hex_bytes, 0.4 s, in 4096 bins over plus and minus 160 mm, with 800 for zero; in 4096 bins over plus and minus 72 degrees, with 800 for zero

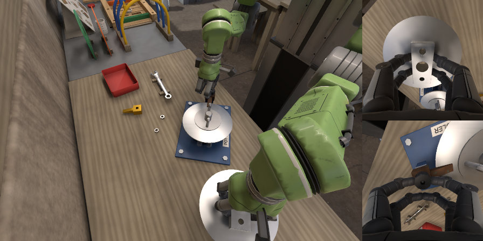R 98 505 518, 0 100 1, -44 0 -90, 23, tips 18 -19 131, 18 20 130, -18 5 131, -18 -6 130. L 131 441 89, 0 100 1, -99 0 17, 35, tips 19 24 146, 18 -26 146, -18 -26 146, -18 25 146. Base. Camera 1416, 0 80 60, 100 0 0

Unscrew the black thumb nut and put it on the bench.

8558A97FD7FD805273EE48008008008008008008008008008008008007FD8037FF800800800D79800800800800800800800800800800800800800800800
